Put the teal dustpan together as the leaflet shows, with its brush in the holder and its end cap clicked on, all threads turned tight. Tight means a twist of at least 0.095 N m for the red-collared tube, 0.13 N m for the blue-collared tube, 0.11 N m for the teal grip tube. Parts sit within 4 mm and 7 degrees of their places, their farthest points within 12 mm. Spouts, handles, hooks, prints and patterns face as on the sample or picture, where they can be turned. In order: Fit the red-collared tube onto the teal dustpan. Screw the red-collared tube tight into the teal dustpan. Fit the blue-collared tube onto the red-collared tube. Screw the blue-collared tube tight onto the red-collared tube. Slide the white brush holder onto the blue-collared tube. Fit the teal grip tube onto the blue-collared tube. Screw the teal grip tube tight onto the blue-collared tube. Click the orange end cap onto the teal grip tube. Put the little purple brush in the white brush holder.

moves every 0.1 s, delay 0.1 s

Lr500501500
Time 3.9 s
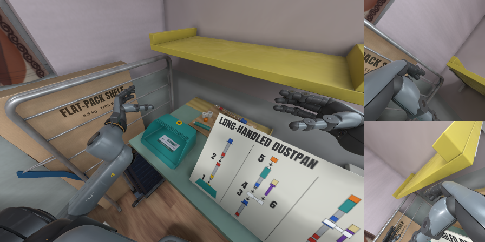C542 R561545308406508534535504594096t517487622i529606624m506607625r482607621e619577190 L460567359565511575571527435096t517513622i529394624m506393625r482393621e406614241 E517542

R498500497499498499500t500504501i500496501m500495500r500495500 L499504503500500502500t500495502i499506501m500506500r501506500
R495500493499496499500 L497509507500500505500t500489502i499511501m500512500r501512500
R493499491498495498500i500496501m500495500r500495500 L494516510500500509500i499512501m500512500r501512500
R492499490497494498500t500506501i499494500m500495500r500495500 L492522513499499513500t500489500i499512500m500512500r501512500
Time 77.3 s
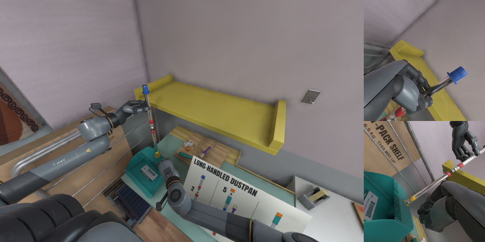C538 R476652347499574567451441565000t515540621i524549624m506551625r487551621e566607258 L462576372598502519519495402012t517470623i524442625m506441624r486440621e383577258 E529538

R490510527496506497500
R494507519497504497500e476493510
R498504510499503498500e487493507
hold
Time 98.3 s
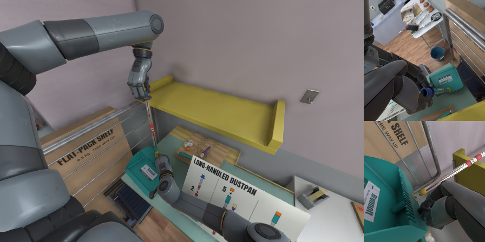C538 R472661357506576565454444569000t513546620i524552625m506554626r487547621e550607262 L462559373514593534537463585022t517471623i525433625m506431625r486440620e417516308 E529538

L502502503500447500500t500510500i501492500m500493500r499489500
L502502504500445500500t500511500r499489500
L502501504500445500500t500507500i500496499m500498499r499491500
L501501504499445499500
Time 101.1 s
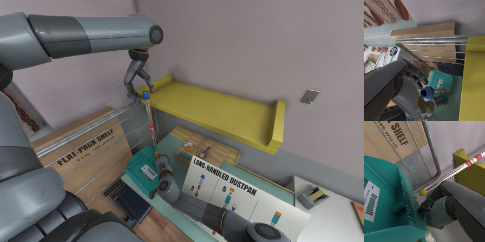C538 R472661357506576565455444569000t513546620i524552625m506554626r487547621e550606262 L462559373536593509591463520039t517481623i526426624m506425624r485426621e415512302 E529538

L499502503499499500500t500497500i500502500m500502500r500502500
Lt500495500i500504500m500504500r500504500
L499502504m500504500r500504500
L499502504500501499500t500496500i500503500m500504500r500504500
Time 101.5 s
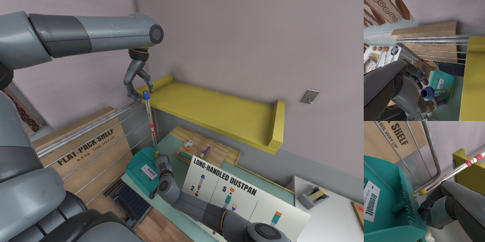C538 R472661357506576565455444569000t513546620i524552625m506554626r487547621e550606262 L462559373536593508591463521033t517478623i526429624m506428624r485429621e415512302 E529538

Lt500497500i500503500m500504500r500504500
L499502503500501500500t500497500i500503500m500504500r500504500
Lt500497500i500503500m500504500r500504500
Lt500497500i500503500m500504500r500504500
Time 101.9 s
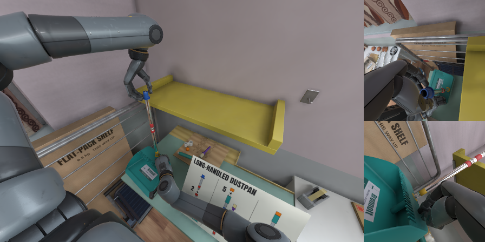C538 R473661357506576565455444569000t513546620i524552625m506554626r487547621e550607262 L462559373536593508591463520025t517474623i525432624m506433624r486434621e415512302 E529538

Lt500497500i500503500m500499500r500504500
Lt500501500i500503500m500499500r500504500
Li500503501r500504500
L499502504499503500500t501494499i500502500m500502500r500501500
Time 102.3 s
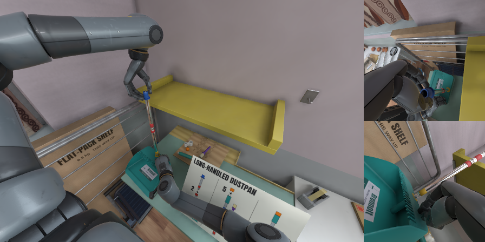C538 R473661357506576565455444569000t513546620i524552625m506554626r487547621e550607262 L462559373536593508591463520023t517474623i525435625m506433625r486439621e415512302 E529538

L499502505499521500500t502478494i499510497m500507498
L499502506500540499500t502475492i499511495m500507497
L500502506500549499500t502476491i499513495m500508497
L500502505500550499500t503473489i499516494m500510496
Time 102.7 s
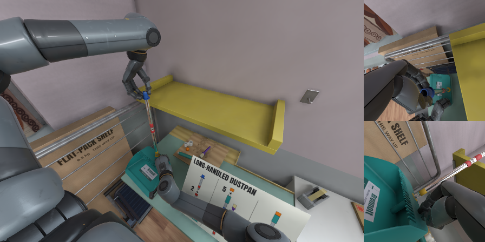C538 R473661357506576565454444569000t513546620i524552625m506554626r487547621e550606262 L462559373535593489589463474019t517469623i525434625m506432625r486439621e411515301 E529538

L501502505500550499500t503472488i499518493m500511496
L502502505500550498500t503470487i498519493m500512496
L502502505500550498500t504467484i498521491m500513495
L501503504499550498500t505464483i498523491m500514495
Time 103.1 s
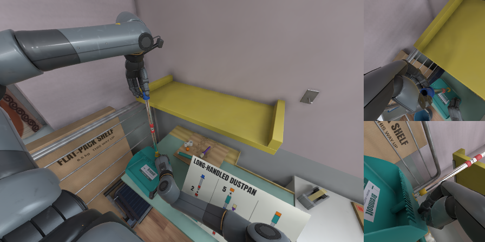C538 R473661357506576565454444569000t513546620i524552625m506554626r487547621e550607262 L462559373518593468547464420019t517468623i525434625m506432625r486439621e405520301 E529538

L502503503499550499500
L502503503499550499500
L502503502498550499500
L501503502498550499500e503501504
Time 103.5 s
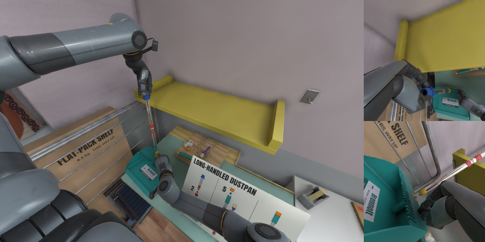C538 R473661357506576565455444569000t513546620i524552625m506554626r487547621e550607262 L463560373491593465479464409019t517468623i525434625m506432625r486439621e404522300 E529538

L501503501498550500500
L500503501498550500500
L500503501498550500500
L500502500498551501500
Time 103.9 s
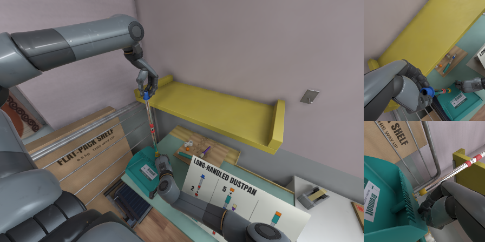C538 R472661357506576565455444569000t513546620i524552625m506554626r487547621e550606262 L463560373471593478427464441018t517468623i525434625m506432625r486439621e405522301 E529538

L499502500498551501500
L499503501499550501500
L498503500499550502500
L498503500499547502500
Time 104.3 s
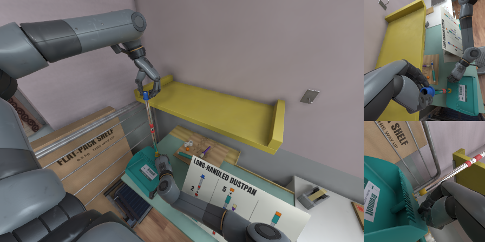C538 R472661357506576565455444569000t513546620i524552625m506554626r487547621e550607262 L463560373464593507408464516015t520467623i525433625m506437624r486439621e412517304 E529538

L498503502499530502500t501464482i498528489m500511496r500503500
L498503502499511502500
Lt499465481i498526490
hold
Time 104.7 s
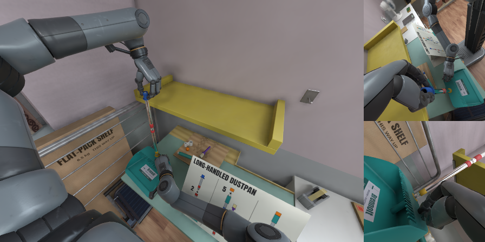C538 R472661357506576565455444569000t513546620i524552625m506554626r487547621e550607262 L463560373468593516415465539013t525466623i525433625m506438623r486442621e413516305 E529538

Lt499473487i498520493m500507497
L499502503499499503500t498490497i499507498m500503499
L499502503499497503500t499501500i500499500m500499500r500499500
L498502503500496503500t499502500r500498500
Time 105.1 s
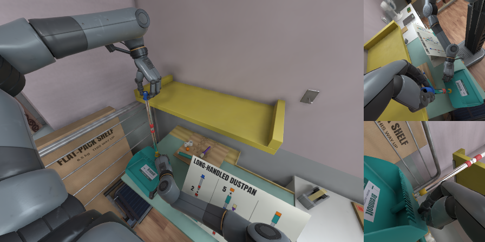C538 R472661357506576565455444569000t513546620i524552625m506554626r487547621e550607262 L463560373467593515415464538015t525467623i525433625m506438623r486442621e414516305 E529538

L498502503500497502500t499501500i500497500m500497500r500497500
Lt499502500i500496500m500497500r500497500
L499500503t498507500i501493500m500494500r499492500
L499492504t496514501i501490500m500488501r499489500
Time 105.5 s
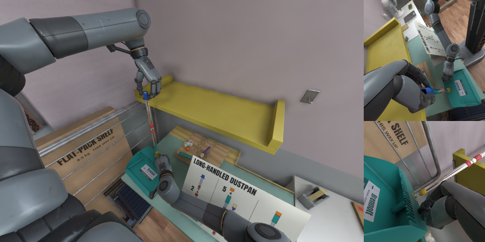C538 R473661357506576565455444569000t513546620i524552625m506554626r487547621e550607262 L463560373465593514414463536023t524471623i526429625m506434623r486437621e414516305 E529538

L499481504t495513501i501493500r499488500
R501508501 L498471498501499500500t495508501i500498500r499490500
R500504501 L496466490502497499500t496503500
R499495500499500500500 L490477475504495497500m500499500
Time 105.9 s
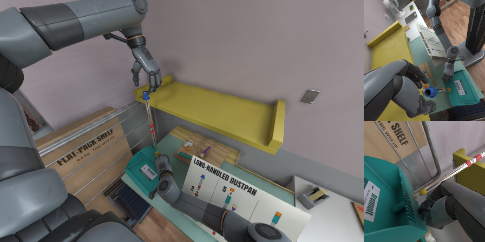C538 R472660356506576564454445570000t514546620i524552625m506554626r487547621e550607261 L462548370466593515413463533043t518483624i526423625m506424624r485424621e413514303 E529538

R498484497501499501500t504500501e511497503 L486494462506494494500
R501476488502497502500i500496498m500496497r500504500e525497502 L485514460507493491500
R508474477502495503500t503504499e537499497 L487531465506492489500t500501500e456568482
R516478469502493504500t503505499i500496498e545500491 L493542475504493488500e467565479
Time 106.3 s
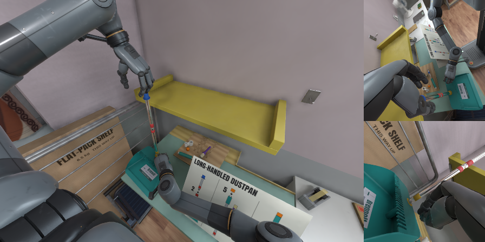C538 R474652351501575566453442567000t514544622i524551625m506553625r487550621e562606261 L457552355476595522406471520043t517483624i526423625m506423624r485423621e394538295 E529538

R520483464501492505500t503506499i500495498m500495498e547500486 L497547484503493488500e476560476
R522487461501492505500t503506498i499494497e546500482 L501550491502494488500e484553474
R521489460501493505500t504507497i499493497m500494497e543498480 L502551495501494488500e489544473
R521491459501493505500t503504499i500494498m500495497e541496478 L503551499500494488500e493536474
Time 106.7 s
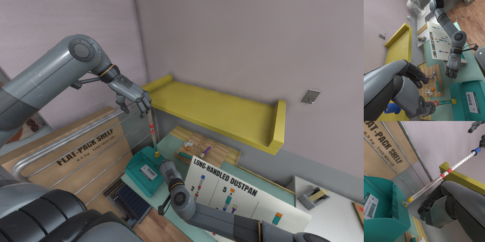C538 R482645334488574567450438560000t514545621i524551624m506553626r487551621e581605254 L456574350491597523401489510044t517483624i526423625m506423624r485423621e385561283 E529538

R522492460500493504500t502498501i500498500m500497498e539493476 L506550502500494488500e496529477
R524494461500493504500t502497501i500499500e537491475 L510549505499493489500e498523480
R526495461499494503500e536489473 L513548506499492491500e499516485
R527495462499494502500e535487472 L517548508499492492500e500512490
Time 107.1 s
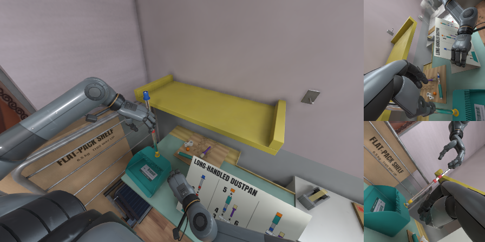C538 R492642317478573565448435556000t515543622i524552625m506553625r487551621e598602243 L461595352505597522400505499044t517483624i526423625m506423624r485423621e384572275 E529538

R527495463499495502500e532484471 L519547508500492493500e501508495
R525496466498496502500e528483472 L521545509500491494500e501505500
R522497470498496501500e524483475 L523544509500489494500e502503505
R517498477498497501500t501499500 L526543510500488495500e503502511
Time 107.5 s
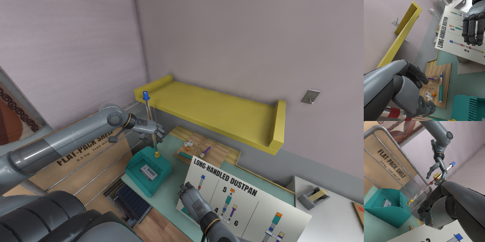C538 R503640302472574562446435553000t515543622i524552625m506553625r487551621e610594231 L471615355512597522402515485044t517483624i526423625m506423624r485423621e384574275 E529538

R512498484498498501500 L528542511500488497500e506506517
R506499492 L530540513500487498500e511517520
L531537515499486498500e519535518
L533534518499485499500
